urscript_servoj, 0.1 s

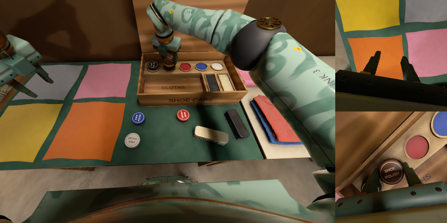R joints 107 -3 -96 44 -133 100 -131, 699 -35 849, 26 -15 -95, -50 -86 0, 54. L joints 147 70 -121 120 -125 118 -104, 460 377 941, 7 21 -98, 94 -35 -1, 50. Torso joints 184. Base. Head -3 60. Camera 205 -3 1199, 50 -2 -87, -5 -100 0
servoj([1.8695, -0.0560, -1.6808, 0.7767, -2.3163, 1.7403, -2.2926]) # right
rq_move(129) # right
servoj([2.5724, 1.2140, -2.1200, 2.1000, -2.1881, 2.0633, -1.8159]) # left
rq_move(140) # left
set_torso([0.184])
set_base([0.000, 0.000, 0.0000])
set_head([-0.0464, 1.0486])

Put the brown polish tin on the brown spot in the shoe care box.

servoj([1.8601, -0.0512, -1.6822, 0.7814, -2.3184, 1.7299, -2.2853]) # right
rq_move(147) # right
set_head([-0.0464, 1.0475])
